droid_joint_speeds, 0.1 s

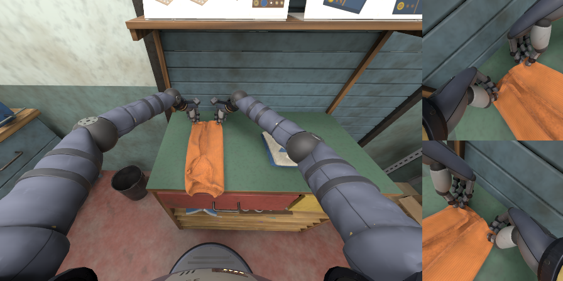R joints 72 10 -67 46 64 -54 22, 738 -38 832, -9 20 -98, 97 25 -3, 1, tips 16 41 123, 21 56 125, 4 57 125, -12 52 121, -28 54 109. L joints 82 16 -92 45 90 -45 12, 742 83 834, -9 -15 -99, -94 34 3, 0, tips 15 -41 123, 21 -55 126, 4 -56 125, -13 -50 121, -27 -52 110. Torso joints 622. Base. Head 0 47. Camera 130 0 1333, 68 0 -73, 0 -100 0

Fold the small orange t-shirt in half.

[-0.03, -0.02, 0.00, -0.03, -0.02, 0.04, -0.01, 1.00, 0.000, 0.000, 0.000, 0.000, 0.000, 0.000, 0.000, 0.000, 0.000, 0.000, 0.000, 0.000, 0.000, 0.000, 0.000, -0.04, -0.04, 0.02, -0.10, 0.01, 0.02, -0.12, 1.00, 0.000, 0.000, 0.000, 0.000, 0.000, 0.000, 0.000, 0.000, 0.000, 0.000, 0.000, 0.000, 0.000, 0.000, 0.000, 0.000, 0.000, 0.000, 0.00, 0.00, 0.00]
